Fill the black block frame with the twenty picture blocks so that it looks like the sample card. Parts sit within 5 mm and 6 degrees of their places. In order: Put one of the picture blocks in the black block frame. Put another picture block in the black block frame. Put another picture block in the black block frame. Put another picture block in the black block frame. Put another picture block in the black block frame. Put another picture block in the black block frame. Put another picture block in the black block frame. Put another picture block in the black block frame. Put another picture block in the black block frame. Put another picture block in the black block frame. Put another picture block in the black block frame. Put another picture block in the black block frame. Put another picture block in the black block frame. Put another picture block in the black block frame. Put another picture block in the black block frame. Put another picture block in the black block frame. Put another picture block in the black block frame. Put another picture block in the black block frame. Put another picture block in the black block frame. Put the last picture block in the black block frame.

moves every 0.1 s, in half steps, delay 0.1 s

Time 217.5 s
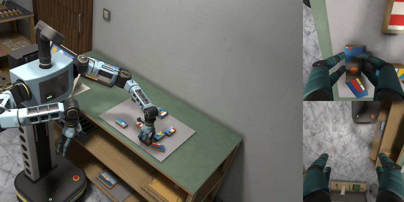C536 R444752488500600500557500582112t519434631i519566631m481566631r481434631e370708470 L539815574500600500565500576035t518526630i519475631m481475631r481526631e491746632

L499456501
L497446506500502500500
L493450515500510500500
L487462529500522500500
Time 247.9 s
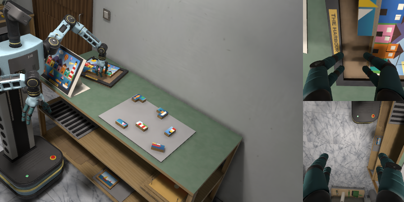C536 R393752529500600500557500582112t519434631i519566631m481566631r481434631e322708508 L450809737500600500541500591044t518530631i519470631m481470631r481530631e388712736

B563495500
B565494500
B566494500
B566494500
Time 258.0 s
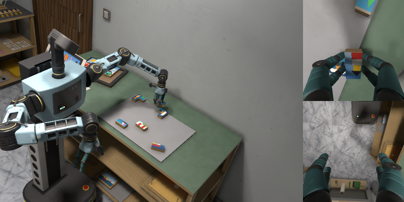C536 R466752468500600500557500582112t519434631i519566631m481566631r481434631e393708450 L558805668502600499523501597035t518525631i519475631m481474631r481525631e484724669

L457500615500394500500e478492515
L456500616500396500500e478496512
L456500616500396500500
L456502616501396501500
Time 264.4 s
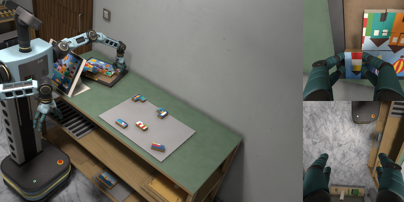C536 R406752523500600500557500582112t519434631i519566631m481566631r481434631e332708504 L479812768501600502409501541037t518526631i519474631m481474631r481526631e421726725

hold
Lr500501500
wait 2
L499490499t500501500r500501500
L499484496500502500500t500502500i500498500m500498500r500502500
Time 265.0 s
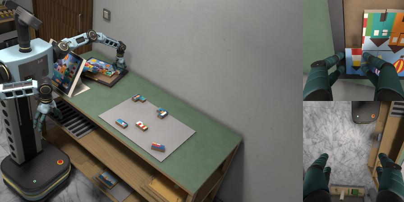C536 R406752523500600500557500582112t519434631i519566631m481566631r481434631e332708504 L479812768501600502409501541042t518529631i519471631m481471631r481528631e421726725

L499480482500506500500
L500480465500512500500i500499500
L505482432500522500500
L508482401500532500500
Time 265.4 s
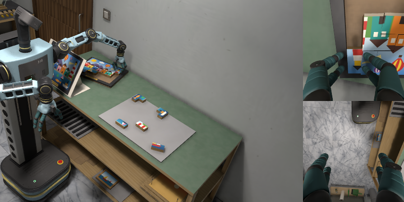C536 R406752523500600500557500582112t519434631i519566631m481566631r481434631e332708504 L479809765501600502411500545044t518530631i519470631m481470631r481530631e418722727

L513484369500542500500
L515486348500550500500
L517488335500554500500e489480503
L514490329499556501500e496496501
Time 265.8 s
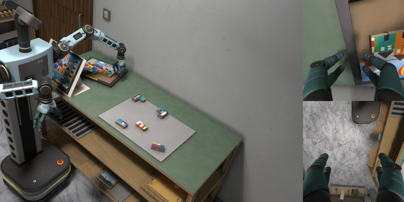C536 R406752523500600500557500582112t519434631i519566631m481566631r481434631e332708504 L481807745501600502423500563045t518530631i519470631m481469631r481530631e414716728

L514492329497556500500e510502496
L516494328497556500500e520512492
L516496328497556500500
L516498328499556501500
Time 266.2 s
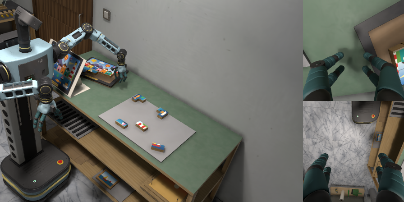C536 R406752523500600500557500582112t519434631i519566631m481566631r481434631e332708504 L485806716502600502448500586045t518530631i519470631m481469631r481530631e416717727

L517498329499554501500
L516498331499554501500
L516498331497556500500
L514498329497556500500
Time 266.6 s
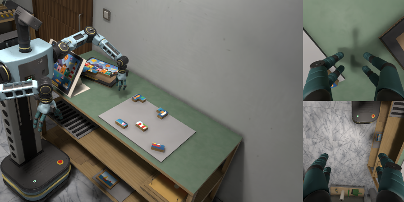C536 R406752523500600500557500582112t519434631i519566631m481566631r481434631e332708505 L488806692501600501472499596045t518530631i519470631m481469631r481530631e425724723

L516498328499556499500
L516500328500554500500
L517502329500554500500
L516502331500554500500e572562401
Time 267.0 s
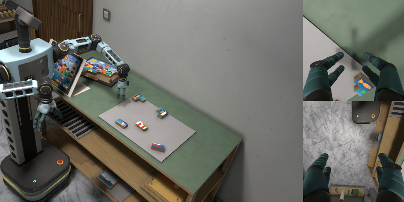C536 R406752523500600500557500582112t519434631i519566631m481566631r481434631e332708505 L491807666501600501502499600045t518530631i519470631m481469631r481530631e436735713

L516504331499556499500
L516504328499556499500
L514504329499556499500
L516506331499554499500
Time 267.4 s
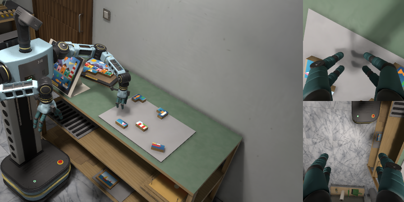C536 R406752523500600500557500582112t519434631i519566631m481566631r481434631e332708505 L494808639500600500531500595045t518530631i519470631m481469631r481530631e446743695

L513506345500550497500
L512508365500544497500
L508508396500534497500
L505508427499524499500
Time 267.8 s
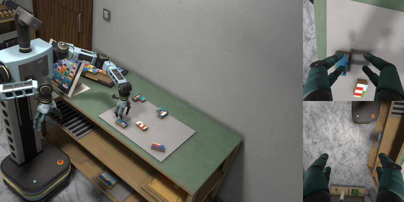C536 R406752523500600500557500582112t519434631i519566631m481566631r481434631e332708504 L497809615500600500555500583045t518530631i519470631m481469631r481530631e451747674

L503508459
hold
hold
hold
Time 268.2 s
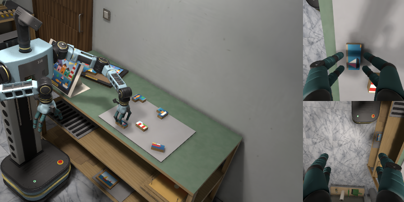C536 R406752523500600500557500582112t519434631i519566631m481566631r481434631e332708504 L498810608500600500562500579045t518530631i519470631m481469631r481530631e451747669

hold
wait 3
L500500503
hold
hold
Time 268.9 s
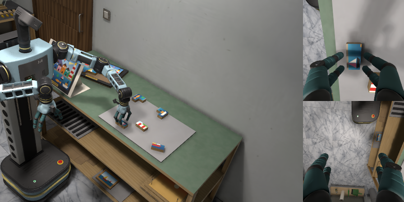C536 R406752523500600500557500582112t519434631i519566631m481566631r481434631e332708504 L498810608500600500562500579045t518530631i519470631m481469631r481530631e451747669

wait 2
L496502501500502500500
L496508501
L496512501
L497514503
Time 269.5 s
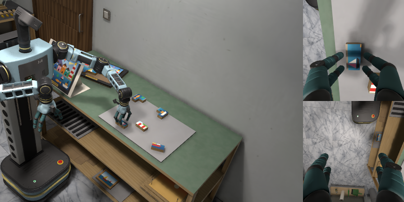C536 R406752523500600500557500582112t519434631i519566631m481566631r481434631e332708504 L498811608500600500562500578045t518530631i519470631m481469631r481530631e451748669

L497514503
L497514503
L499514501
L497514500
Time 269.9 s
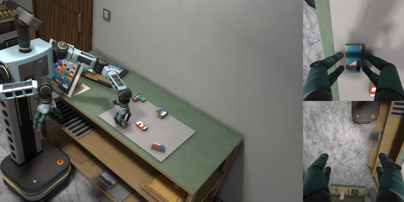C536 R406752523500600500557500582112t519434631i519566631m481566631r481434631e332708504 L498814608500600500562500578045t518530631i519470631m481469631r481530631e451749669

L497512500
L497508500
hold
hold
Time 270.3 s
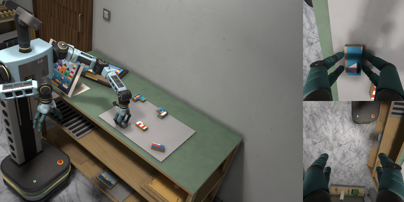C536 R406752523500600500557500582112t519434631i519566631m481566631r481434631e332708504 L498816608500600500562500578045t518530631i519470631m481469631r481530631e451749669

Lt500490500i500511500m500511500r500490500
Lt500497499i500505499m500504499r500496499
Lt500497500i500503500m500503500r500498500
Lt500498499i500504499m500503499r500497499
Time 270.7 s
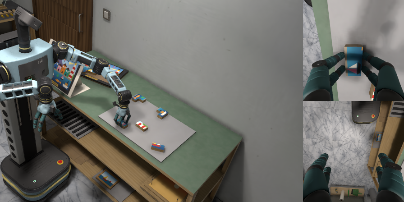C536 R406752523500600500557500582112t519434631i519566631m481566631r481434631e332708504 L498816608500600500562500578037t518527631i519473631m481473631r481527631e451749669

Lt500493499i500510498m500510498r500491498
Lt500490498i500516496m500515496r500485496
Lt500489498i500516495m500516496r500485496
Lm500515496
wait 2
L499486501
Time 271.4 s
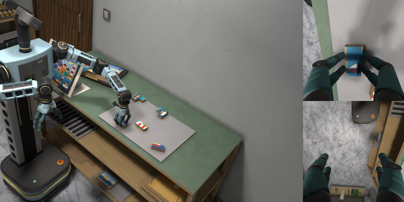C536 R406752523500600500557500582112t519434631i519566631m481566631r481434631e332708504 L498816608500600500562500578034t518525631i519475631m481475631r481525630e451749669

L499474501
L499456501
L496446504500502500500
L491450520501510501500
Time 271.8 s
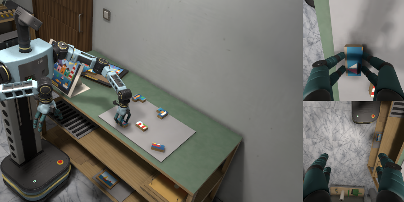C536 R406752523500600500557500582112t519434631i519566631m481566631r481434631e332708504 L498812608500600500562500578034t518525631i519475631m481475631r481525630e451748670

L486460538501522501500
L475474570501542501500
L465482602500562500500
L454488635500580500500
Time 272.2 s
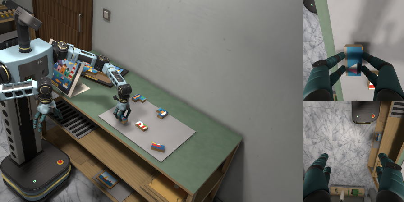C536 R406752523500600500557500582112t519434631i519566631m481566631r481434631e332708504 L496806615500600500572500569034t518525631i519475631m481475631r481525630e451745680

L448490657500594500500
L443492670501602501500
L442494674501606501500
L439496674503608503500
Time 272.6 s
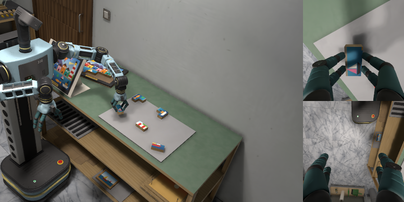C536 R406752523500600500557500582112t519434631i519566631m481566631r481434631e332708504 L487804642501600500598499520034t518525631i519475631m481475631r481525630e442739704

L439496674503608503500
L439496674503608503500
L442496674501606501500
L442498674501606501500e393418571
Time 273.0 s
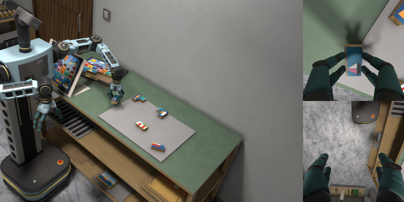C536 R406752523500600500557500582112t519434631i519566631m481566631r481434631e332708504 L479804665501600500595499469034t518525631i519475631m481475631r481525630e427726721

L440498675501606501500
L440498675501606501500
L439500674501608501500
L440502672500608500500
